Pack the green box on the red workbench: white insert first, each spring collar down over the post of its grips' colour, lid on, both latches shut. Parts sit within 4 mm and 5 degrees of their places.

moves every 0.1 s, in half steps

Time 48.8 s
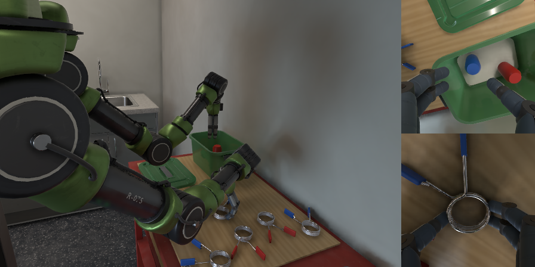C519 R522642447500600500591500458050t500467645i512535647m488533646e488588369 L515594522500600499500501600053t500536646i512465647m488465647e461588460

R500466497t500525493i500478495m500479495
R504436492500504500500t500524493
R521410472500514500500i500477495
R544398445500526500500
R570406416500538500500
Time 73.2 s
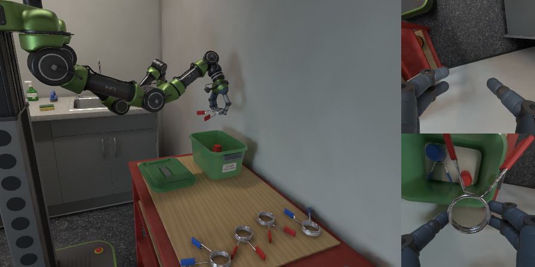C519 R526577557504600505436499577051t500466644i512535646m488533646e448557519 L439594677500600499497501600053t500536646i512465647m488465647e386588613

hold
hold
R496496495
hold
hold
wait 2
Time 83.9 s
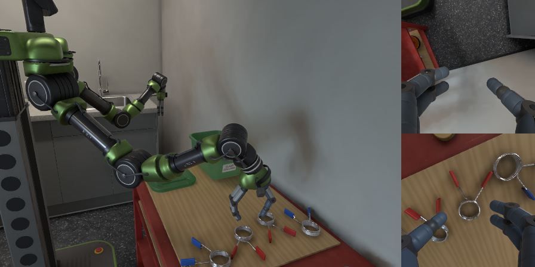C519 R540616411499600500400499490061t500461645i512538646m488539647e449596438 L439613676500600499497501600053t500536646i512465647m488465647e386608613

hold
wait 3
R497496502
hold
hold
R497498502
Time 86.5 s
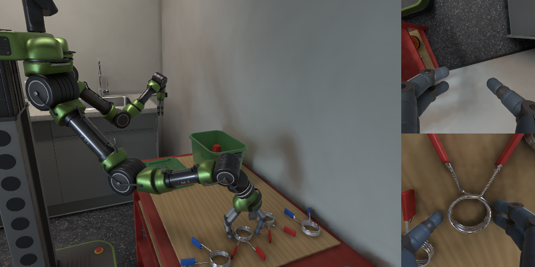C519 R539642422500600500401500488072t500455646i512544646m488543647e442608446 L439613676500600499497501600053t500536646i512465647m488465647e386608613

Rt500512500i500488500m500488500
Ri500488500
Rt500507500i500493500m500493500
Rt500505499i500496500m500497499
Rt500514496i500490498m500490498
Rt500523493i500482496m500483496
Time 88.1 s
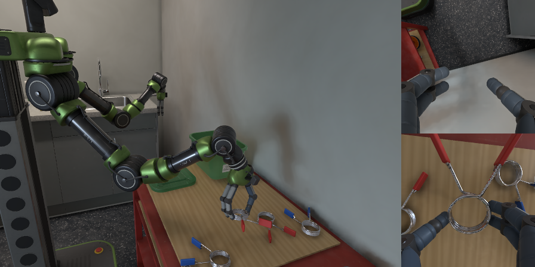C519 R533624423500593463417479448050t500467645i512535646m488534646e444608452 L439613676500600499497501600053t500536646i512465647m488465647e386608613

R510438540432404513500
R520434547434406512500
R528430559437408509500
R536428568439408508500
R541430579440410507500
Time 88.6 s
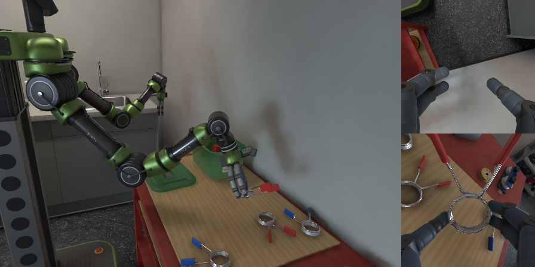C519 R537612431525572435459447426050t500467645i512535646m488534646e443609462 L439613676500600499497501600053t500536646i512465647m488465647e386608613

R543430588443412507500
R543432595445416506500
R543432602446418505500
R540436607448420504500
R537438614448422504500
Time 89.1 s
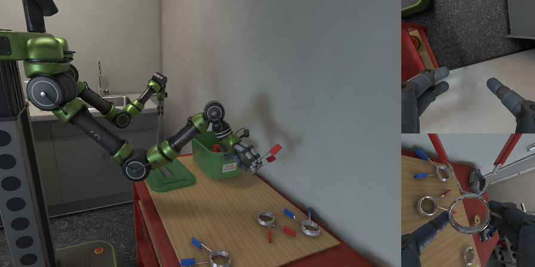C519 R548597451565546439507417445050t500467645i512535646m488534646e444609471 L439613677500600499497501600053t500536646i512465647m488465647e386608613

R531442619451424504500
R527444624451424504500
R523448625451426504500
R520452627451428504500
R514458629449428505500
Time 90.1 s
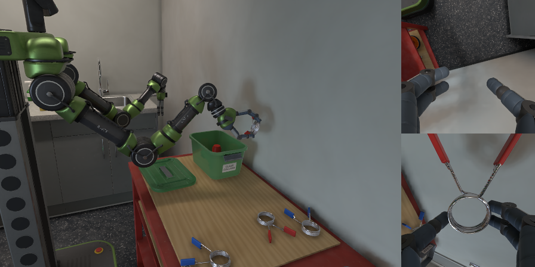C519 R556579504595530501528410534050t500467645i512535646m488534646e446603489 L439614677500600499497501600053t500536646i512465647m488465647e386608613

R476486632441428511500
R469490633438428514500
R461494629438426516500
R454502626434424519500
R445506618429424522500
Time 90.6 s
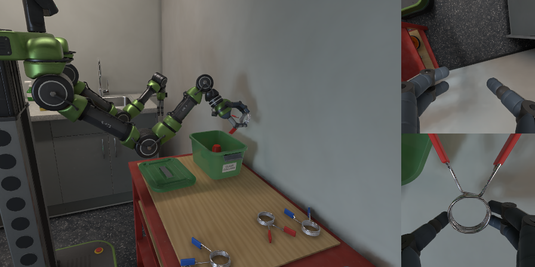C519 R550578531583547531507437577050t500467645i512535646m488534646e446598499 L439614677500600499497501600053t500536646i512465647m488465647e386608613

R438512611426422525500
R429514600423422530500
R423516587421422534500
R418520571421426541500
R419530555421430548500
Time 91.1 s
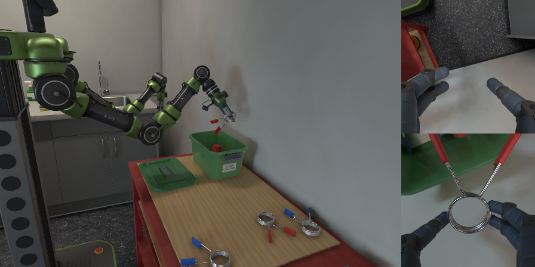C519 R536583551551579533469481593050t500467645i512535646m488534646e446589512 L439614677500600499497501600053t500536646i512465647m488465647e386608613

R430556540427440559500
R446582525434454566500
R467592512448470561500
R482586503464484549500t500523494i500477494
R492558499480494530500
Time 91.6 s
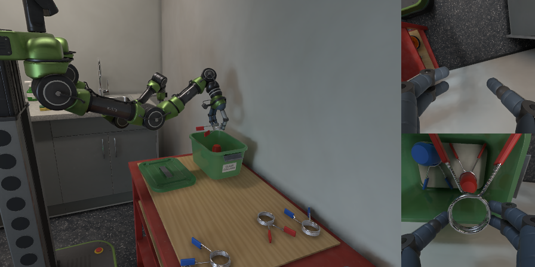C519 R526596557510599506445500583050t500467645i512535647m488534646e448576520 L439614677500600499497501600053t500536646i512465647m488465647e386608613

R495530496
R496510495496500505500
hold
hold
hold
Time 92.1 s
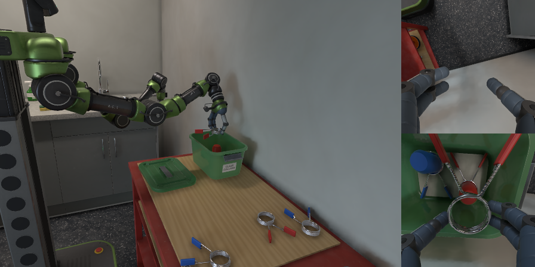C519 R525602557500600500444501583050t500467645i512535646m488534646e449572521 L439614677500600499497501600053t500536646i512465647m488465647e386608613

R500528497501502502500
R503558498
R503582498501504502500
R503588498
R502578496
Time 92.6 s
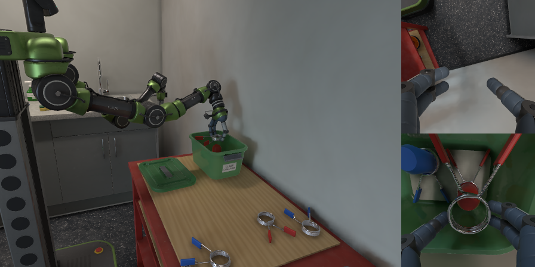C519 R526613557500600500445500583050t500467645i512535646m488534646e448575520 L439614677500600499497501600053t500536646i512465647m488465647e386608613

R499568496
R496560495
R498560497
R495562496
R495564496
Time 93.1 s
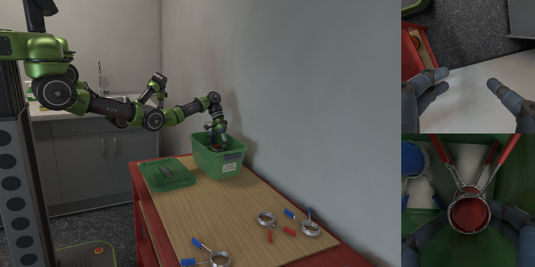C519 R526626557500600500445500584050t500467645i512535646m488534646e447578519 L439614677500600499497501600053t500536646i512465647m488465647e386608613

R495556496
R498544497
R498526497
hold
hold
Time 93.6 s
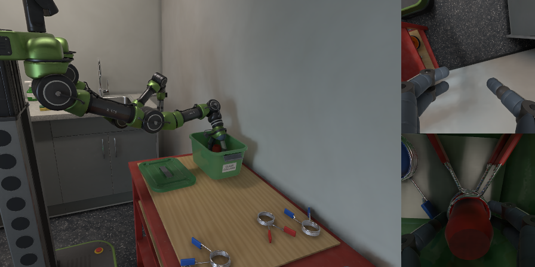C519 R526635557500600500445500584050t500467645i512535646m488534646e447580519 L439614677500600499497501600053t500536646i512465647m488465647e386608613

hold
hold
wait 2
R497496492
hold
hold
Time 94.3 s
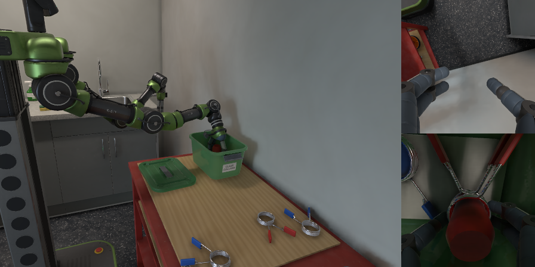C519 R526635556500600500445500584050t500467645i512534646m488534646e447580519 L439614677500600499497501600053t500536646i512465647m488465647e386608613

R498498494
hold
hold
Rt500512498i500488498m500490499
R498498497t500501500i500499500m500499500
Rt500499500i500501500m500501500
Rt500498500i500503500m500503500
Rt500497500i500503500m500503500
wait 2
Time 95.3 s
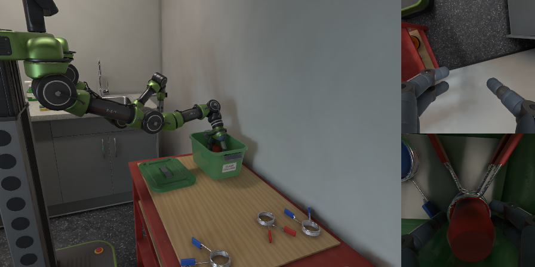C519 R526635556500600500445500584059t500462645i512538646m488538647e447580519 L439614677500600499497501600053t500536646i512465647m488465647e386608613

Rt500498500
R498488497
R498470497
R498462497
R498468497
hold
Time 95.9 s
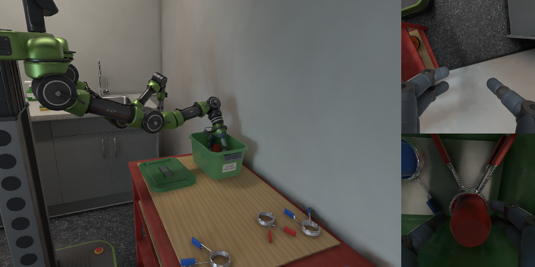C519 R526631556500600500445500584060t500461645i512538646m488538647e447580519 L439614677500600499497501600053t500536646i512465647m488465647e386608613

hold
hold
hold
hold
R496490495e503486500 L498490497e503490500
R496478495e503474500 L499476498e503476500
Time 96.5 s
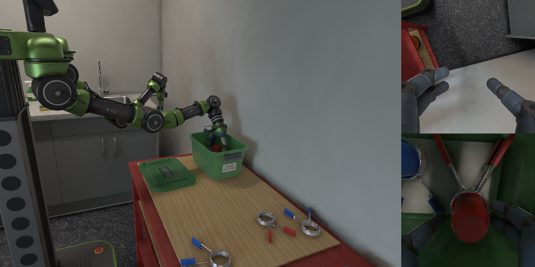C519 R526629556500600500445500584060t500461645i512538646m488538647e447580519 L439613677500600499497501600053t500536646i512465647m488465647e386608613

R498460497e503454500 L499458498e503460500
R498444497e504442502 L498442497e504446502
R498432497e504434502 L498430497e505438504
R496430495e504434502 L498430497e505436504
R498434497e504434502 L499434498e504438502
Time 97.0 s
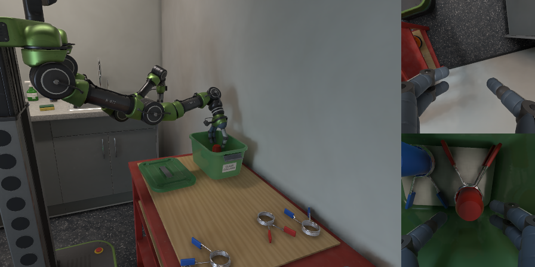C519 R526618556500600500445500584060t500461645i512538646m488538647e447571519 L439602677500600499497501600053t500536646i512465647m488465647e386598613

R498440497e504436502 L500440497e503440500
R498444497e504436502 L500444497e503442500
R498444497e504436502 L499444496e503442500
R498444497e504436502 L498444497e502444499
R498444497e504436502 L498442497e503442500
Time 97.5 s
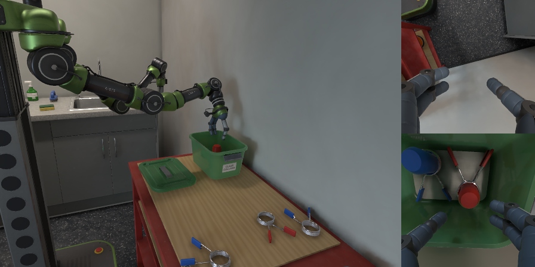C519 R526608556500600500445500584060t500461645i512538646m488538647e447560519 L439592677500600499497501600053t500536646i512465647m488465647e387587613

R496446495e504436502 L498444497e502444499
R496454495e503436500 L498454497e498446497
R496468495 L498468497
hold
R498494497
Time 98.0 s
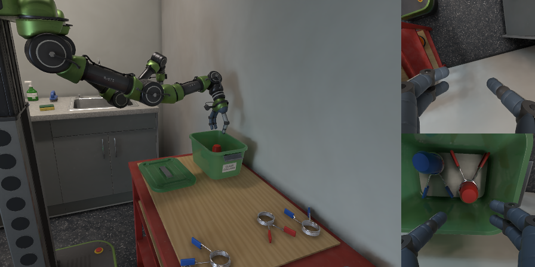C519 R526600556500600500445500584060t500461645i512538646m488538647e447551519 L438584677500600499497501600053t500536646i512465647m488465647e386578613

L500496497
hold
hold
hold
R509498466506504491500
R520502433511510484500
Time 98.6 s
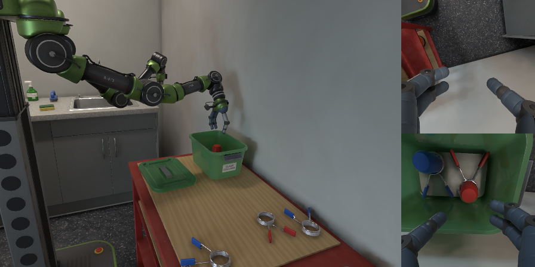C519 R526600556500600500445500584060t500461645i512538646m488538647e447551518 L439584677500600499497501600053t500536646i512465647m488465647e386578613

R528504387513516478500
R529504354515518476500
R522502335512520479500
R514502328510522483500
R507502325505524486500
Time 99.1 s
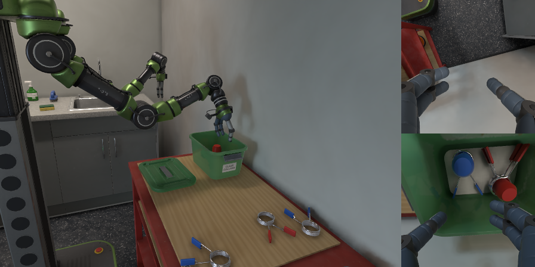C519 R532601529516598509456499590060t500461645i512538646m488538647e442572501 L439583677500600499497501600053t500536646i512465647m488465647e386578613

R502504324503526490500
R495506325501526494500
R490506326499526496500
R486508326500526497500
R483508326499526498500
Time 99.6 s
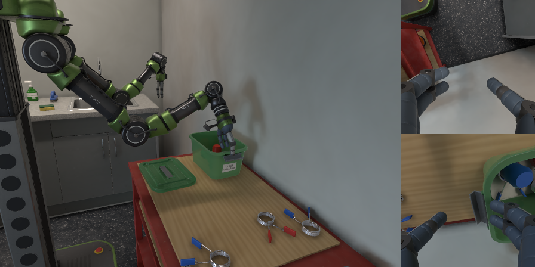C519 R532602495522597507472500596060t500461645i512538646m488538647e438582485 L439584677500600499497501600053t500536646i512465647m488465647e386578613

R479508327498528501500
R474508327497528502500
R470508328498528504500
R465508329498528507500
R462510331499530508500
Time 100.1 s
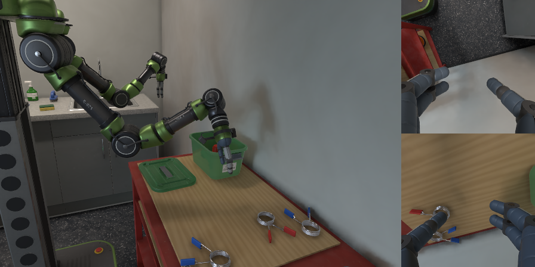C519 R527604461521598502491500600060t500461645i512538646m488538647e435587471 L439583677500600499497501600053t500536646i512465647m488465647e386578613

R459510331497530510500
R456512333498530511500
R452512334500530513500
R447512335501530514500
R443512336502530516500
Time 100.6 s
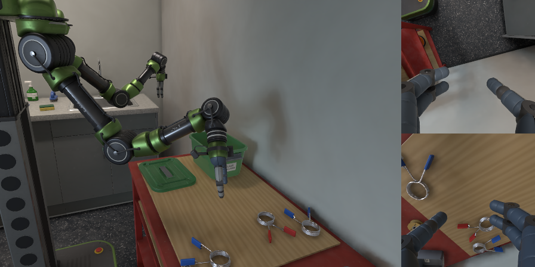C519 R518607427513599498511500599060t500461645i512538646m488538647e435587458 L439583676500600499497501600053t500536646i512465647m488465647e386578613

R440516338503530518500
R440522345503530518500
R450536375504524515500
R462544411501516512500
R477536452500510507500
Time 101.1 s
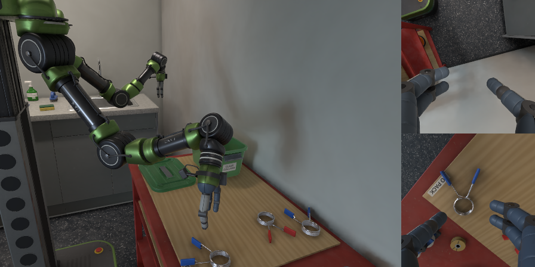C519 R508612399502600500529500596060t500461645i512538646m488538647e435584445 L439583676500600499497501600053t500536646i512465647m488465647e386578613

hold
hold
R496500498500500500500
hold
hold
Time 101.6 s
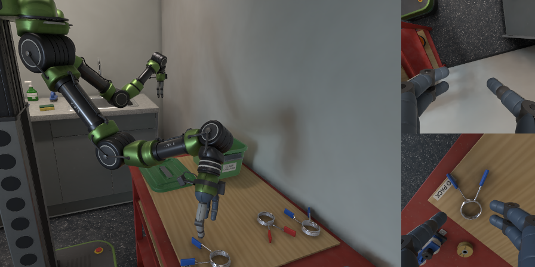C519 R506615397500600500531500595060t500461645i512538646m488538647e434584444 L439583676500600499497501600053t500536646i512465647m488465647e386578613

R510520497t500496500i500504500m500504500
R525542494t500494500i500506500m500506500
R542566489i500505500
R549578486
R546582485
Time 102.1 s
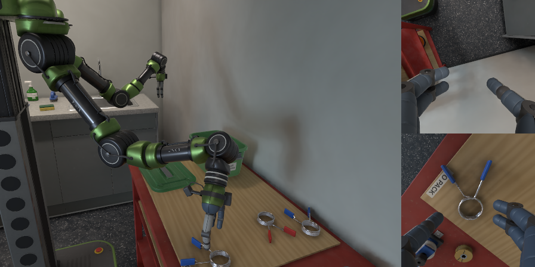C519 R512624395500600500531500595071t500456645i512543646m488543647e438581443 L439583676500600499497501600053t500536646i512465647m488465647e386578613

R539580489
R524570492
R512560496
R504552499
R500542500
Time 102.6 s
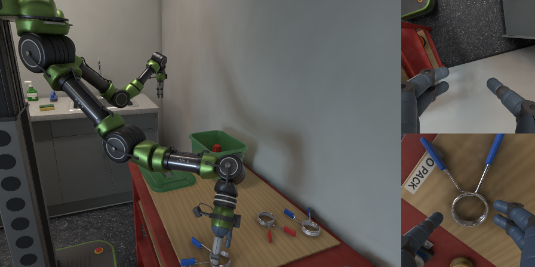C519 R517638393500600500531500595071t500455645i512544646m488544647e442576442 L439583676500600499497501600053t500536646i512465647m488465647e386578613

R498528501
hold
hold
hold
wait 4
R497498502
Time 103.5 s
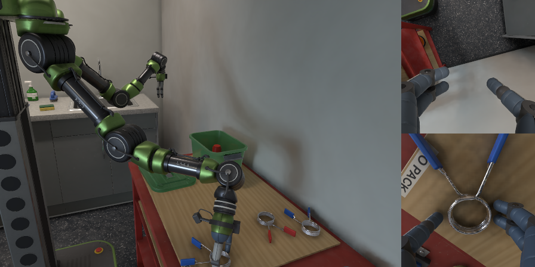C519 R517642393500600500531500595071t500455645i512544646m488544647e442576442 L439583676500600499497501600053t500536646i512465647m488465647e386578613

R496498505
hold
hold
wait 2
Rt500508500i500492500m500492500
Rt500513500i500488500m500488500
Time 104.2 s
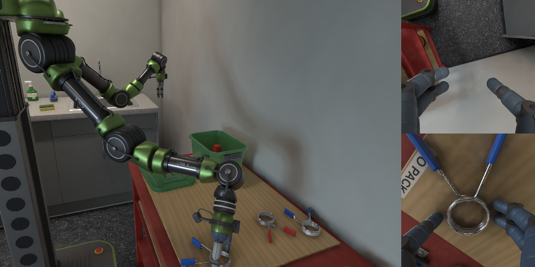C519 R517642394500600500531500595069t500457645i512543646m488543647e442576442 L439583676500600499497501600053t500536646i512465647m488465647e386578613

Rt500512500i500488500m500488500
Rt500502500i500498500m500498500
Rt500509498i500495499m500493499
Rt500519495i500488497m500486497
R497498500t500524493i500483496m500481496
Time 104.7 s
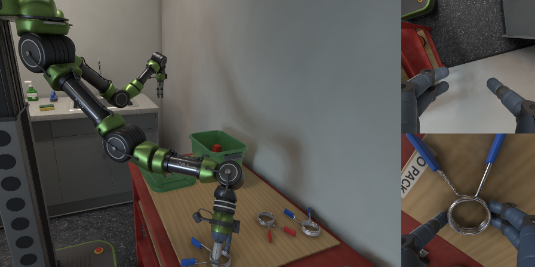C519 R517642394500600500531500595052t500466645i512535646m488536647e442576442 L439583676500600499497501600053t500536646i512465647m488465647e386578613

Rt500522494
R497482500t500524493i500480496m500478495
R498452501
R512420516503506490500
R533400545507520475500m500478495
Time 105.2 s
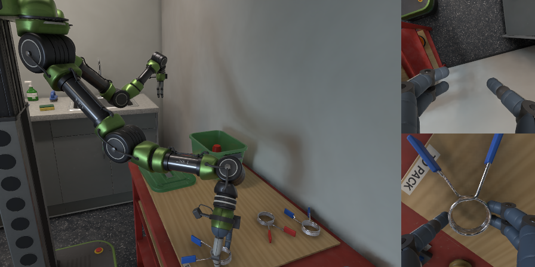C519 R518637394501600500532500595051t500467644i512534646m488535646e442577442 L439583676500600499497501600053t500536646i512465647m488465647e386578613

R558398574512536459500
R574408600516548448500
R585418614523554443500
R587422620527556443500
R586422623530556443500
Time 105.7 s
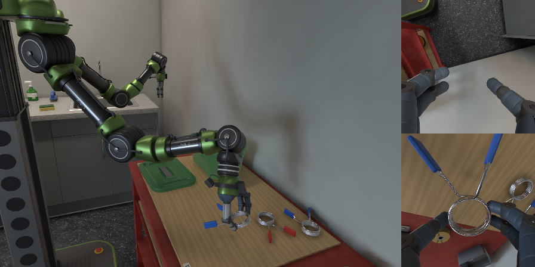C519 R533619413535593505555475580051t500467644i512534646m488535646e441579448 L439583676500600499497501600053t500536646i512465647m488465647e386578613

R582420624534558445500
R577418627539560449500
R569418630544560452500
R563420635548562457500
R555422641553564463500
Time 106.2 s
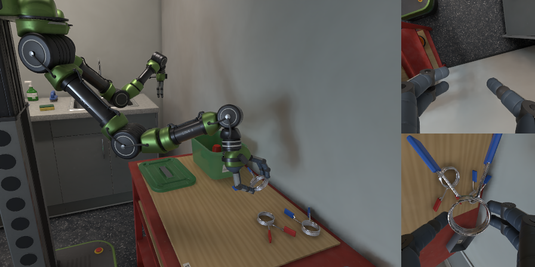C519 R550603438568574505565437543051t500467644i512534646m488535646e443579456 L439583676500600499497501600053t500536646i512465647m488465647e386578613

R545428648559566469500
R533436655563568478500
R518450661569570489500
R501466666571570502500
R482482668571568515500
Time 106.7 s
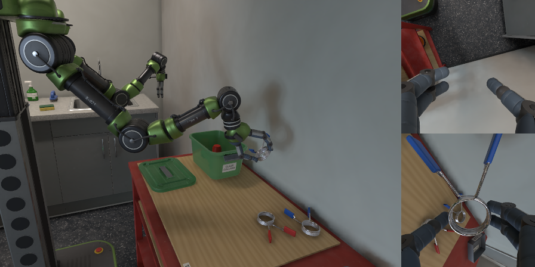C519 R557591469578562498561423481051t500467644i512534646m488535646e445578467 L439583676500600499497501600053t500536646i512465647m488465647e386578613

R463500665567566527500
R445514658561560539500
R428524651553556548500
R415530640544550557500
R402534633538546564500
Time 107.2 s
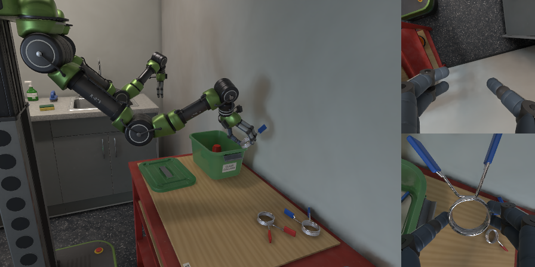C519 R547594501559581497557456430051t500467644i512534646m488535646e446576477 L439583677500600499497501600053t500536646i512465647m488465647e386578613

R393532624530542570500
R385530617524538572500
R389524602516532568500
R404516581510526557500
R429508555507518542500
